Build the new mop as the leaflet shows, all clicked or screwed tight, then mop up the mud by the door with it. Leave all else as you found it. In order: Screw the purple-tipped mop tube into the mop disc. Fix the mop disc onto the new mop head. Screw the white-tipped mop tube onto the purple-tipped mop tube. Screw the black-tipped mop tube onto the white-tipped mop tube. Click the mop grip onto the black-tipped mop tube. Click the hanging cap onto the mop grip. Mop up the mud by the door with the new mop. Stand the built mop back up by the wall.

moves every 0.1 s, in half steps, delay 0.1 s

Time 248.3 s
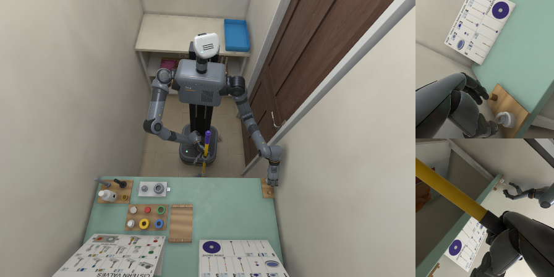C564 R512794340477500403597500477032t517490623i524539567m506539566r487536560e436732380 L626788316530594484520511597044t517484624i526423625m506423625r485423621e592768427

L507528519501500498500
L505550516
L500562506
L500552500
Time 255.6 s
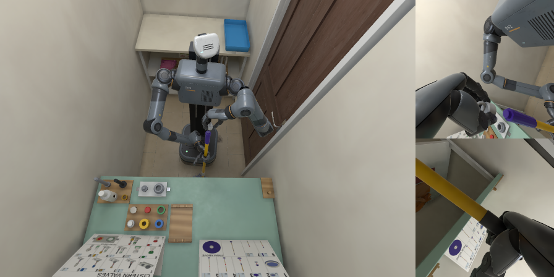C564 R512794340477500403597500477032t517490623i524539567m506539566r487536560e435732380 L518693360478594474591511461019t521472623i525435625m506437624r486442621e599720376

hold
hold
L498526499501500496500
L498548501502500492500
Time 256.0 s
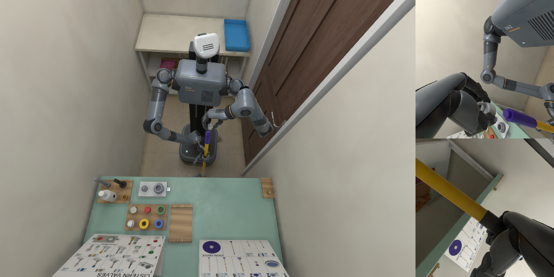C564 R512794340477500403597500477032t517490623i524539567m506539566r487536560e435732380 L518695360479594474591510461019t520472623i525436625m506437624r486442621e599721377

L499544502t502461482
L500526500
hold
L499502502
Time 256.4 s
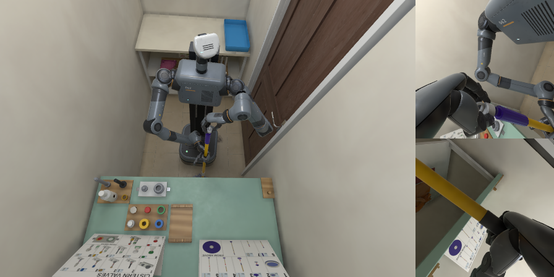C564 R512794340478500403597500478032t517490623i524539567m506539566r487536560e435732380 L518701360481595475592508461019t516472623i525436625m506435625r486442621e601725379

hold
Lt507462483m500516493
L500500500
L500504500
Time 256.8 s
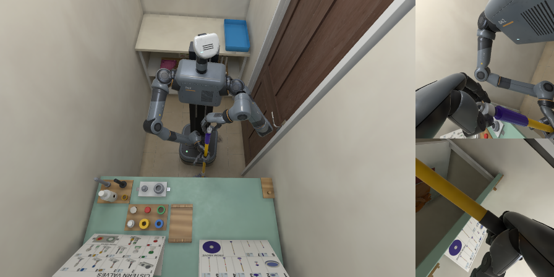C564 R512794340477500403597500477032t517490623i524539567m506539566r487536560e435732380 L518701361481595475592508461019t516472623i525436625m506435625r486442621e601725379

L500506500
L500508500
L500510500
L500510500
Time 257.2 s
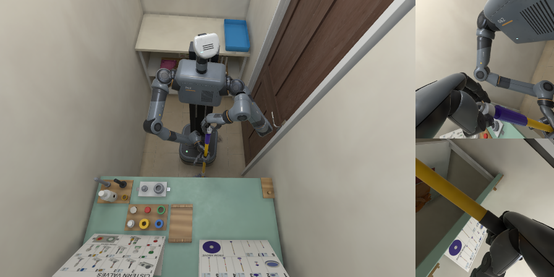C564 R512794340478500403597500478032t517490623i524539567m506539566r487536560e435732380 L518703360481595475592508461019t516472623i525436625m506435625r486442621e601726380

L500508500
L500508500
L500508500
L499504502502500499500
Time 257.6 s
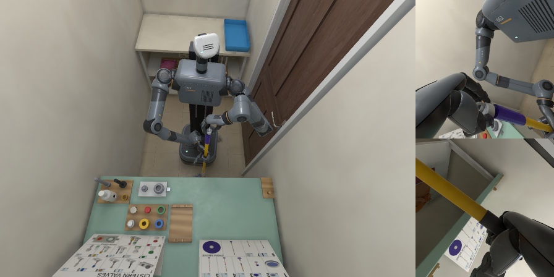C564 R512794340477500403597500477032t517490623i524539567m506539566r487536560e435732380 L518705360481595475592508461019t516472623i525436625m506435625r486442621e601727381

Lt508457479i498528487m500517492
R500498500504500499500 L500500500500500500500t509451472i497532484m500519491
hold
R500498500502500499500
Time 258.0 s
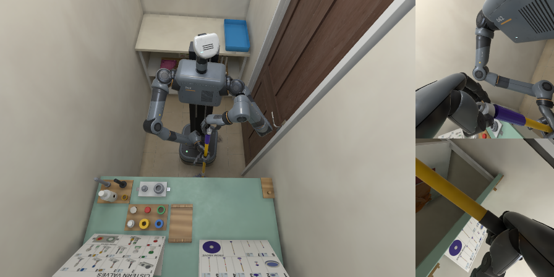C564 R512794340478500403597500478032t517490623i524539567m506539566r487536560e435731380 L518705360481595475592508461019t515471623i525436624m506435625r486442621e601727381

hold
hold
R500500500
L500502500
L500506500
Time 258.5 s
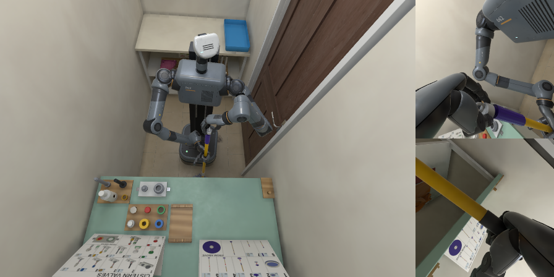C564 R512794340478500403597500478032t517490623i524539567m506539566r487536560e435731380 L518705360481595475592508461019t515472623i525436624m506435625r486442621e601727381

L500510500t512449470i497533483m500520491
L500512500
L500516500
L501520498
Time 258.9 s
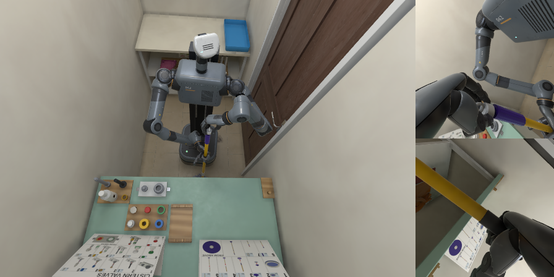C564 R512794340478500403597500478032t517490623i524539567m506539566r487536560e435732380 L518705361480595475592509461019t515471623i525436624m506435625r486442621e602728381

L501522498
L501524496t510448468i497532485m500519492
L501528496
L499528496
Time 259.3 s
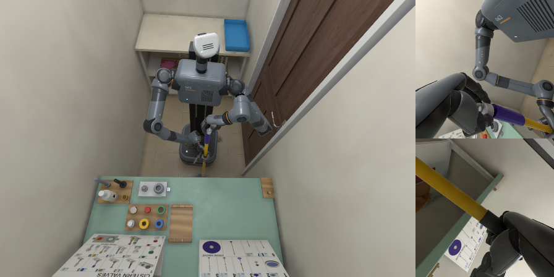C564 R511794340478499402598500478032t517490623i524539567m506539566r487536560e436732380 L518706361480595475592509461018t513471623i525437624m506435625r486442621e602729382

L499528496
hold
hold
L500526494t515451469
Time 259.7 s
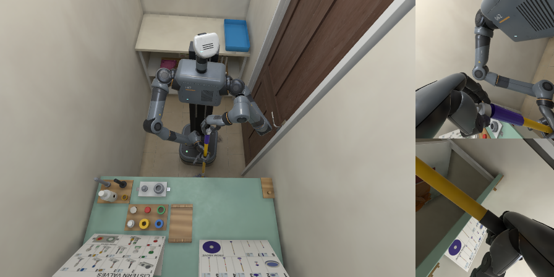C564 R511794340478499402598500478032t517490623i524539567m506539566r487536560e435732380 L518707361479594475592510461018t509469622i525437624m506433626r486442621e602730383

L500530494
L500532494
L500530494
L502526494t515464477i498528485m500521491r500503500
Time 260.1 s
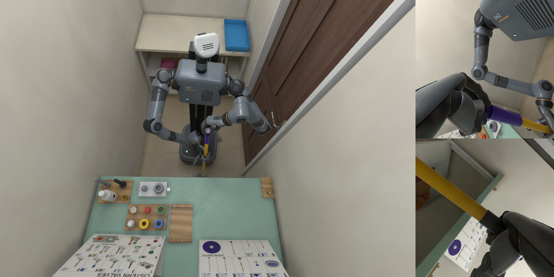C564 R511794340478499403597500478032t517490623i524539567m506539566r487536560e435732380 L518709361479594475592510461000t508456617i524443623m506436625r486442621e602731383

L502528494
hold
hold
L500528492
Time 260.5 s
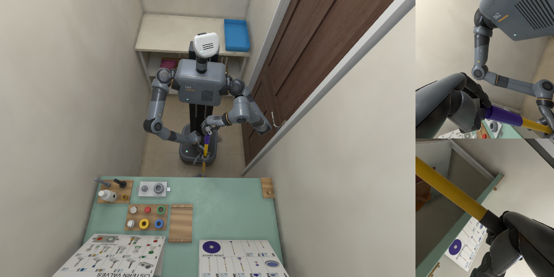C564 R511794340477499403597500477032t517490623i524539566m506539566r487536560e436732380 L518709361479594474592510461000t508455617i524442623m506436625r487445621e603731384

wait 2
L500532492
L500534492
L500538492
L500540492
hold
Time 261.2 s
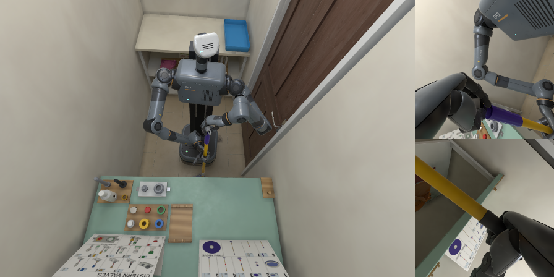C564 R511794340478499403597500478032t517490623i524539566m506539566r487536560e436732380 L518709362479594474592510461000t508455617i524442623m506436625r487445621e603731384

hold
L502540488
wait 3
L502542488
hold
hold
L502522494501502496500t514470481i498524488m500518492r500498500
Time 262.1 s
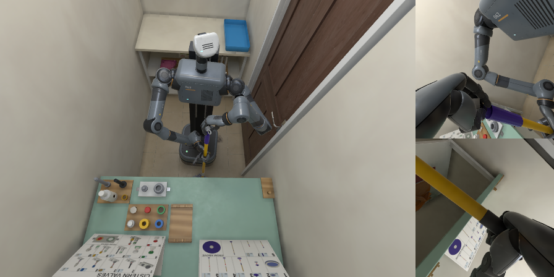C564 R511794340478499403597500478032t517490623i524539566m506539566r487536560e436732380 L518709362478594474592510461000t508455617i524442623m506436625r487445621e603731384

L501506498501500498500t509490496i500507496m500505496r499488501
L499504498500500500500t509520505i501485501m500490499r498483500
L498500499t507531506i502477501m500485499r498481500
L497480503t508536506i502475502m500482501
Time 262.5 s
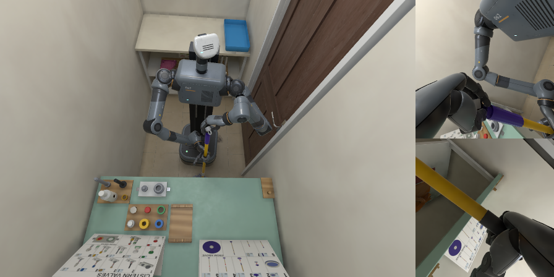C564 R512794340478499402598500478032t517490623i524539566m506539566r487536560e436732380 L518708362478594473592511461018t512465620i526431624m506428624r485429621e603731383

L499460502t507533503i501488500m500491500r499491500
L500442500t503510500i500497500
L500438500t500498500i500502500
L500436500t499494500
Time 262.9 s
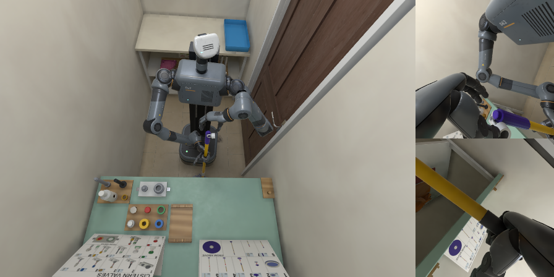C564 R512794340478500403597500478032t517490623i524539567m506539566r487536560e435731380 L518697362478594474592510461055t518491623i527419625m506419624r485420621e600723378

L499442502t499495500
L499464502
hold
L500500500
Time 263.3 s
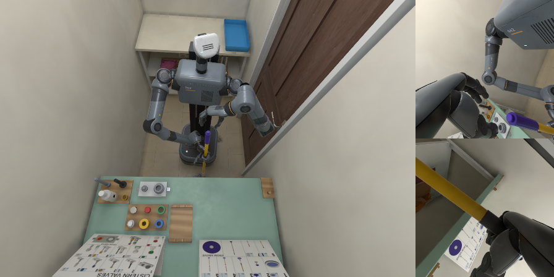C564 R512794340478500403597500478032t517490623i524539567m506539566r487536560e435731380 L518689362478594474592510461050t517487623i527420625m506419624r484420621e599717375

hold
hold
hold
L500502500
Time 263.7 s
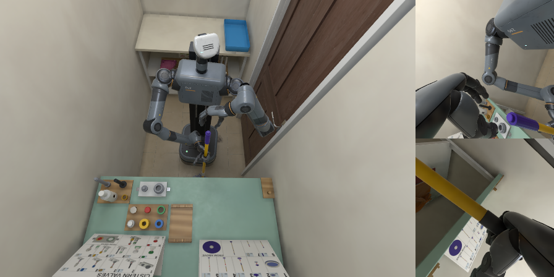C564 R512794340478500403597500478032t517490623i524539567m506539566r487536560e435731380 L518689362478594474592510461050t517487623i527420625m506419624r484420621e599717375

hold
hold
hold
hold
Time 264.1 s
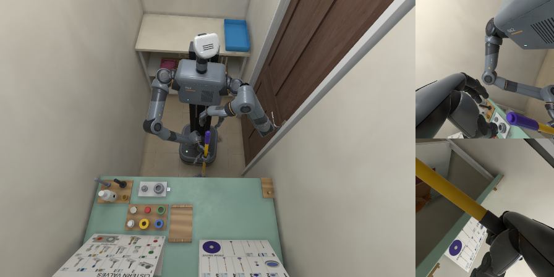C564 R512794340478500403597500478032t517490623i524539567m506539566r487536560e435731380 L518689362478594474592510461050t517487623i527420625m506419624r484420621e599717375

Lt508496501i501494500m500499501
Lt534480498i502481498m500484503r499493500
Lt551457484i504458488m500459498r497472498
Lt545438466i506449477m500443485r495452488
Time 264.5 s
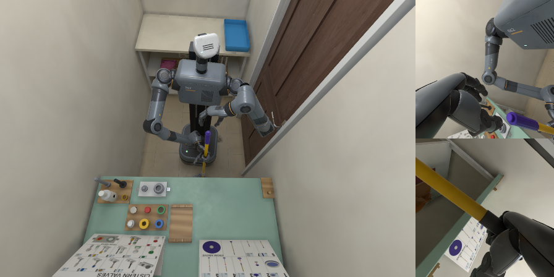C564 R512794340478500403597500478032t517490623i524539567m506539566r487536560e435731380 L518689362478594474592510461052t551469621i529399622m506401627r484410622e599717375

Lt513433456i504460476m500448476r495450479
Lt489450466r496465479
Lt485475483i501492492r498485489
Lt491491495i500496496m500495495r499493493
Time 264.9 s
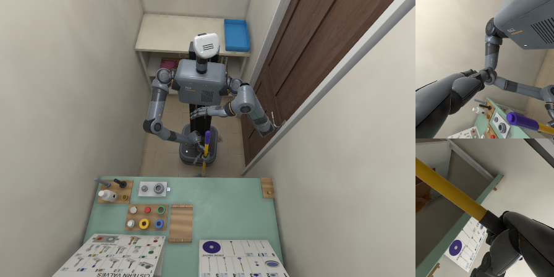C564 R512794340478500403597500478032t517490623i524539567m506539566r487536560e435731380 L518689362478594474592510461030t564401577i533359598m506350604r478358600e599717375

Lt494496498i500498498
L500502500502500501500t496497498r500498498
L495508503511502505500
L491516503522506511500
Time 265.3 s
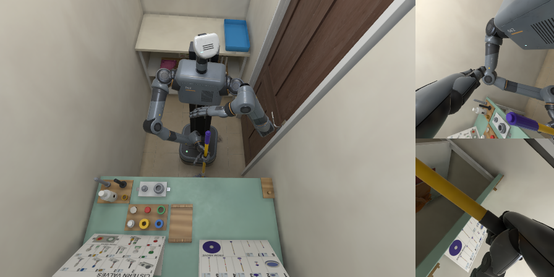C564 R512794340478500403597500478032t517490623i524539567m506539566r487536560e435731380 L517690362478594475591511461028t559397574i533357597m506347602r478355597e599717375

L488520505529506515500
L489524503531506516500
L490524505531508516500
L488524505531508516500
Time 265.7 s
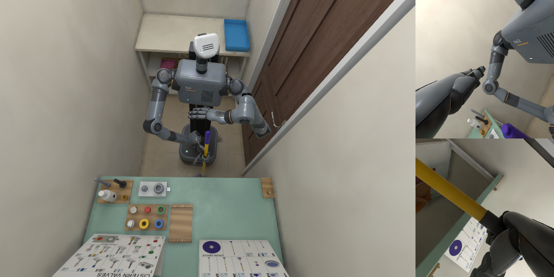C564 R512794340478500403597500478032t517490623i524539567m506539566r487536560e435731380 L514695364465594499587532461028t558397574i533357597m506347601r478356597e597727377

L488528505528506513500
L491534503524504511500
L495544503516502509500
L497550503509502505500
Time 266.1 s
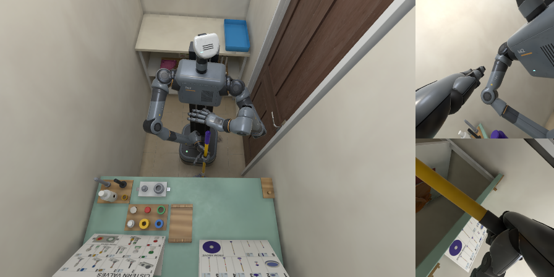C564 R512794340478500403597500478032t517490623i524539567m506539566r487536560e435731380 L512702365457589517582546465028t558397574i533357597m506347601r478356597e595737382

L499556502504502501500
L500558500
L498542499
hold
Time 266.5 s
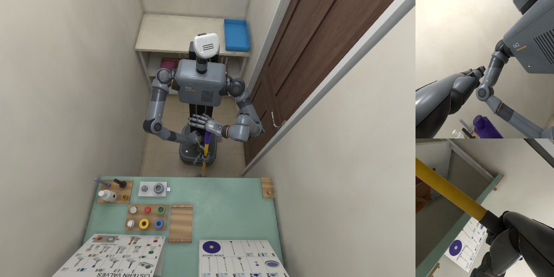C564 R512794340478500403597500478032t517490623i524539567m506539566r487536560e435731380 L512713365457588519581547466028t558397574i533357597m506347601r478356597e596744388

L500502500
hold
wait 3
L500498500
hold
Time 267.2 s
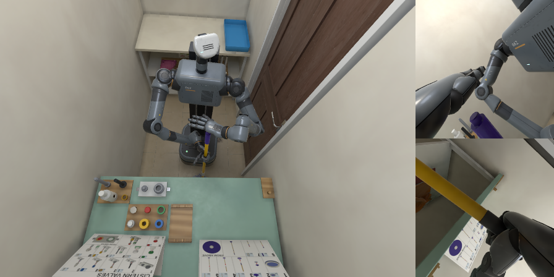C564 R512794340478500403597500478032t517490623i524539567m506539566r487536560e435731380 L512713365457588518581547465028t558397574i533357597m506347601r478356597e596744388

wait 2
L500502500
L500508500
L500512500
L499514502
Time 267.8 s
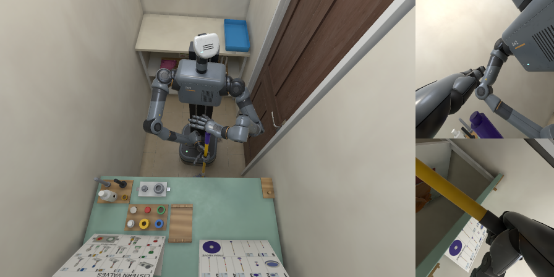C564 R512794340478500403597500478032t517490623i524539567m506539566r487536560e435731380 L512714365457588518581547465028t558397574i533357597m506347601r478356597e597744388

L501514502
L502514501
L500512500
L500514500
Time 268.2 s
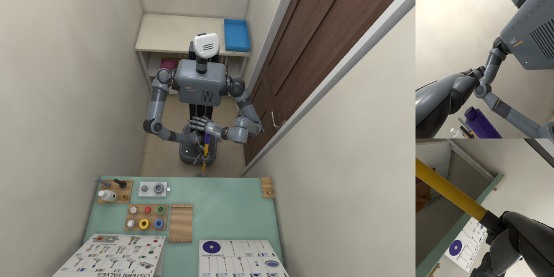C564 R512794340478500403597500478032t517490623i524539567m506539566r487536560e435731380 L512717365457588518581547465028t558397574i533357597m506347601r478356597e597746390

L500514500
L500514500
L500512500
L500514500
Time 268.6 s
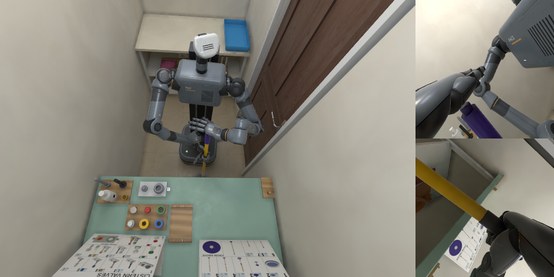C564 R512794340478500403597500478032t517490623i524539567m506539566r487536560e435731380 L512720365457588518581547465028t558397574i533357597m506347601r478356597e597747392

L499514502
L499514502
L500512500
L500512500
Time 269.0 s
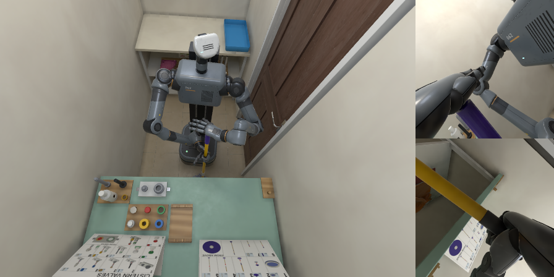C564 R512794340478500403597500478032t517490623i524539567m506539566r487536560e435731380 L512723365457588519581547465028t558397574i533357597m506347601r478356597e598749394

L500512500
hold
hold
hold
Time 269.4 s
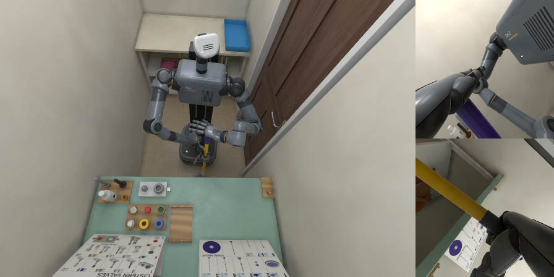C564 R512794340478500403597500478032t517490623i524539567m506539566r487536560e435731380 L512725365457588519581547465028t558397574i533357597m506347601r478356597e598749395

L500502500
L500506500
L500508500
L500506500
hold
